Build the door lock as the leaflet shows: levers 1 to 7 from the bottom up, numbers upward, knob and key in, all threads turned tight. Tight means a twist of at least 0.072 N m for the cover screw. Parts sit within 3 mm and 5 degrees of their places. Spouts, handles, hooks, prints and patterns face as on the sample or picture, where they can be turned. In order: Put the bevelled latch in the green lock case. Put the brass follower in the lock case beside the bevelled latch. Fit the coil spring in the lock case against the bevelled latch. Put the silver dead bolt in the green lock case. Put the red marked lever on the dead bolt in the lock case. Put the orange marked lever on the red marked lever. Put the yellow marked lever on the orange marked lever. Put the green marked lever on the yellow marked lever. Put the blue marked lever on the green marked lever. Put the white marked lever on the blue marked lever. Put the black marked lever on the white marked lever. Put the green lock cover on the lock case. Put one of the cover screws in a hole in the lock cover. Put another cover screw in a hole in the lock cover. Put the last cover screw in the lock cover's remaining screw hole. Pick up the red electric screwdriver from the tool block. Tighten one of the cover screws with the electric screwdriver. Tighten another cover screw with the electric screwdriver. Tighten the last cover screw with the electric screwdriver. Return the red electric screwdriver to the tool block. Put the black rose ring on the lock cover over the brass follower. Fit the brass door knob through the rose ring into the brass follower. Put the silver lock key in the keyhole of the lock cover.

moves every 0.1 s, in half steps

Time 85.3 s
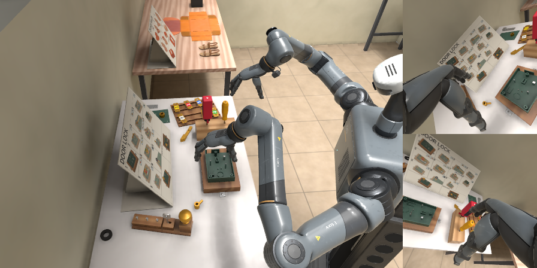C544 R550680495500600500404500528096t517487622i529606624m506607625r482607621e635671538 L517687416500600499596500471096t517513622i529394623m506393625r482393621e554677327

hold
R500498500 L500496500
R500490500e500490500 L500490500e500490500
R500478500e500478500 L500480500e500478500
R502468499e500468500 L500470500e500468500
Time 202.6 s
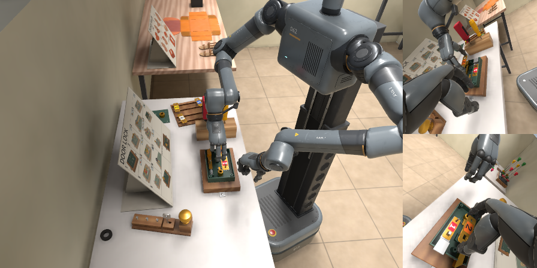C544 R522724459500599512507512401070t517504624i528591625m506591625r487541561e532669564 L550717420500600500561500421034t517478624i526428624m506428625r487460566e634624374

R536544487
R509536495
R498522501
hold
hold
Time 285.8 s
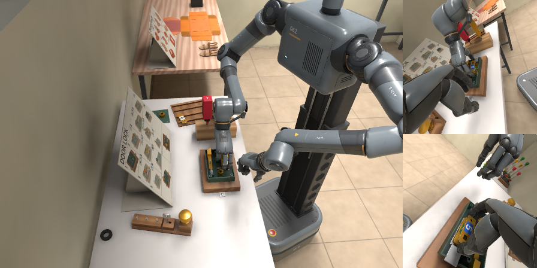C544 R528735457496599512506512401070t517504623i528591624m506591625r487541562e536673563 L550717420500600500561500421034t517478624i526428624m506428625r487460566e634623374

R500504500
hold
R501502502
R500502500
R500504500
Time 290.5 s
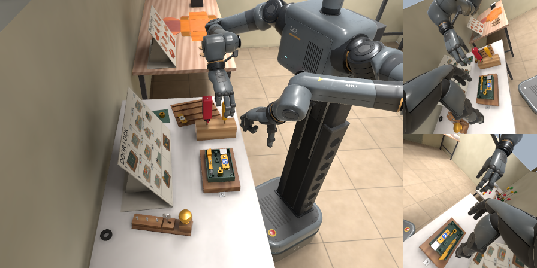C544 R525672468499600501529501404083t517497624i528597624m506597625r487540567e521648576 L550667420500600500561500421082t517503624i528404625m506404624r487460566e646600377

R497466505499496498500
R499484502
hold
hold
hold
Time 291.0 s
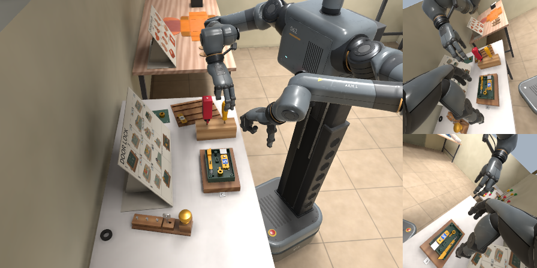C544 R524667469500600500530500405083t517497624i528597624m506597625r487540567e520646576 L550667420500600500561500421082t517503624i528404625m506404624r487460566e646600377

B504500496
B513500489
B525500479
L489502499 B535499470
B545498462
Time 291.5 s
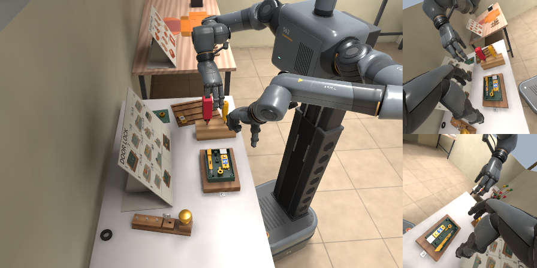C544 R512667471499600500523500403083t517497624i528597624m506597625r487540567e516646577 L534667421499600500555501417082t517503624i528404625m506404624r487460566e630600372

R487504500 B552498457
B557498455
B560497451
B562497448
B561497451
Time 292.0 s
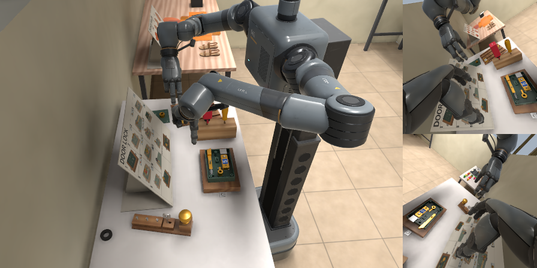C544 R476667480500600500505500400083t517497624i528597624m506597625r487540567e502646584 L489667427500600500539500408082t517503624i528404625m506404624r487460566e576600361

L499500502 B560497453
B555498456
B549498461
B539499468
B530499475
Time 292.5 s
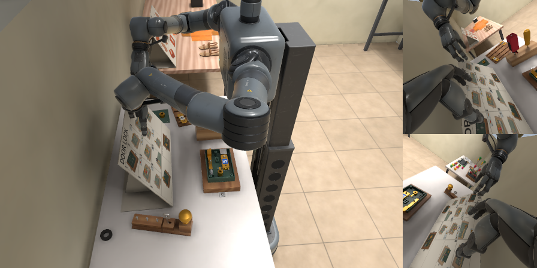C544 R450668492501600500491500400083t517497624i528597624m506597625r487540567e489646591 L454668437500600500525500403082t517503624i528404625m506404624r487460566e527601360

B520499484
R510496497 L510496497 B509500493
B501500496
B497500490
B495500479
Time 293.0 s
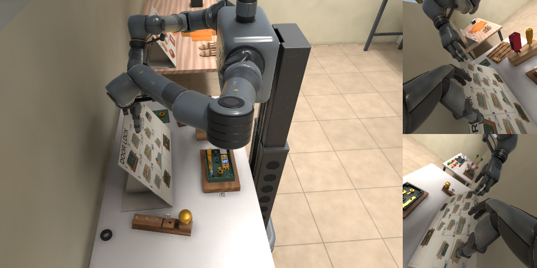C544 R447667496500600501486500401083t517497624i528597624m506597625r487540567e488646593 L449667441500600500521500402082t517503624i528404625m506404624r487460566e518600360

R501500504 L501500504 B493500468
B492500458
B490500451
B489500444
R504498501 B487500439
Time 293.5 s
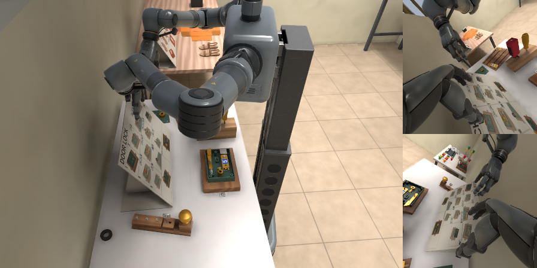C544 R455668514500600500469500405083t517497624i528597624m506597625r487540567e511646602 L448667460500600500504500400082t517503624i528404625m506404624r487460566e503601367

L504498499 B485501432
B484501427
R502500501 B484501423
B483501421
L499500502 B483501418
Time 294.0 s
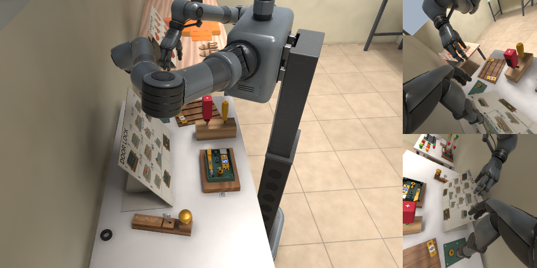C544 R476668539500600500444500417083t517497624i528597624m506597625r487540567e553646608 L454667489500600500475500403082t517503624i528404625m506404624r487460566e482601384

B483501418
B482501418
B482501420
B483501420
B484501425
